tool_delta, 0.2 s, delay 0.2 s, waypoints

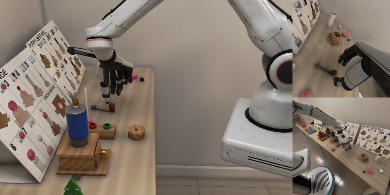R -125 525 1064, 0 100 0, 29 0 96, 55, tips 22 28 177, 33 104 178, 9 105 177, -14 57 94, -31 56 84. Base. Camera 606, 1 45 89, 100 -2 0

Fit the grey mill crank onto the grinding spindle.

R501500508500500500496t500503500i500497500m500497500r499500500l501500500 B500500500
